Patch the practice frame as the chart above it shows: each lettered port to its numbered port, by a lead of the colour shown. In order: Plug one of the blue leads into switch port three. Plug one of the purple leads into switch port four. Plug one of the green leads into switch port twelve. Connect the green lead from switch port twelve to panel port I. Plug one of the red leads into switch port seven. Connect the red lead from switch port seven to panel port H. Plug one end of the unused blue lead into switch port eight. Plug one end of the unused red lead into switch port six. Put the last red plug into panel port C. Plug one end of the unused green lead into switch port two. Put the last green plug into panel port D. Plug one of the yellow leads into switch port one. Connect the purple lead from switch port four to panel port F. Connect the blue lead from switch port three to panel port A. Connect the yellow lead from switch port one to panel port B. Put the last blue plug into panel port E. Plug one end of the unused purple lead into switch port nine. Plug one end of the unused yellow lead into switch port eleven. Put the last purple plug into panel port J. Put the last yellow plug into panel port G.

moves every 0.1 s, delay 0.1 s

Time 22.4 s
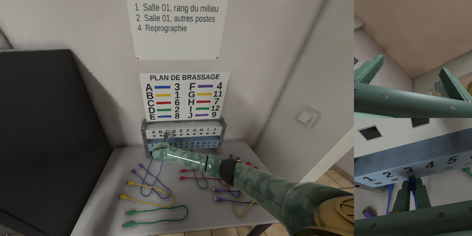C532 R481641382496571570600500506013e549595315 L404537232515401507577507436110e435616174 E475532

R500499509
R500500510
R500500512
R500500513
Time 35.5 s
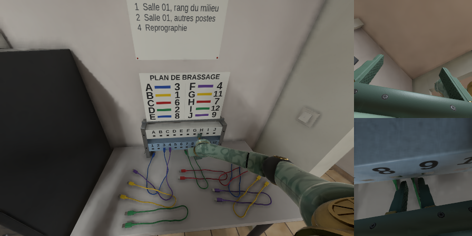C532 R529657388491582557599500516021e585590310 L404537232515401507577507436110e435616173 E475532

R500503502503500501500
R500503502504500501500
R500504501
R500504500
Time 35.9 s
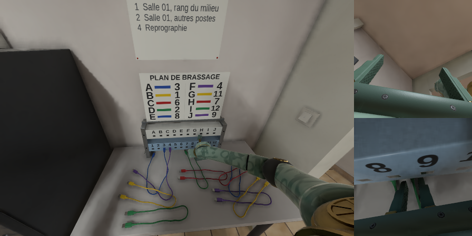C532 R529658389490579561599500516021e585591309 L404537232515401507577507436110e435616173 E475532

R500504500
R500504500
R500504500
R500504500
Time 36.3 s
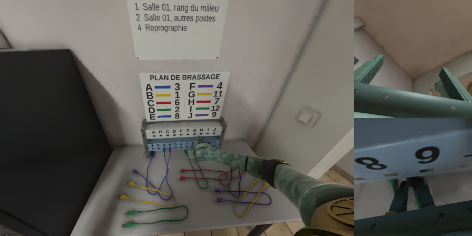C532 R529660389490579561599501516021e584592309 L404537232515401507577507436110e435616173 E475532

hold
hold
hold
R500500500500500500479
hold
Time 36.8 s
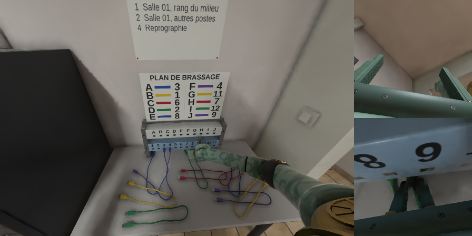C532 R529660389490579561599500516013e584592309 L404537232515401507577507436110e435616173 E475532

hold
hold
hold
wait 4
R501500496499499500507
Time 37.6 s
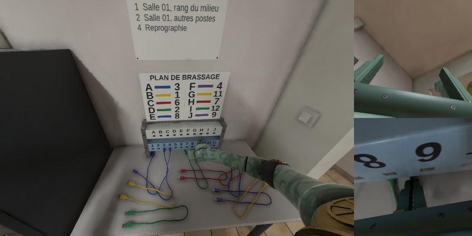C532 R528660389490579561599500516004e584592309 L404537232515401507577507436110e435616173 E475532

R503499491497497500500
R505499484495495499507
R505499479494494498500
R505500478494494498500
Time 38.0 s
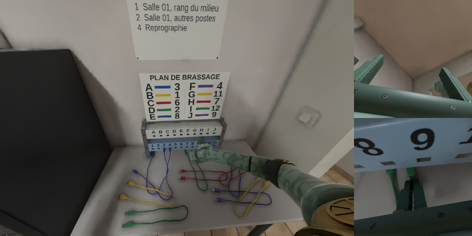C532 R530660384488582556598500521005e587590309 L404537232515401507577507436110e435616173 E475532

R505501480494494499500
R503501485495495499500
R502500490496496499519
R501500495
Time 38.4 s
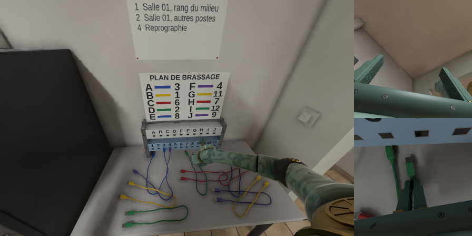C532 R531661376485586548596500529024e593587307 L404537232515401507577507436110e435616173 E475532

R500499499
R499494502
R499489505
R498486509
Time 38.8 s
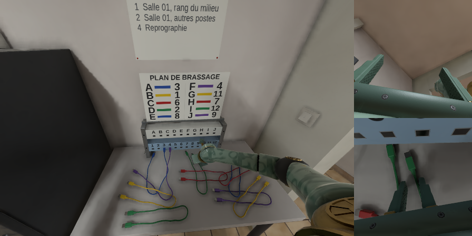C532 R531658377485586548596500530024e593586308 L404537232515401507577507436110e435616173 E475532

R497486512
R498490509
hold
hold
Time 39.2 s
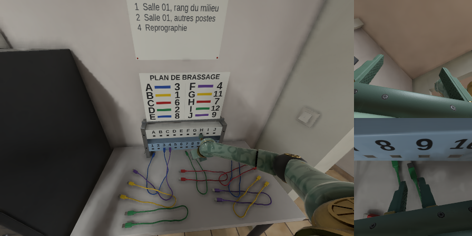C532 R531654380485587548596500530024e592585309 L404537232515401507577507436110e435616173 E475532

hold
R499501504500497500500
R498501508500494500500
R498501510500493500500
R499500509500494500500
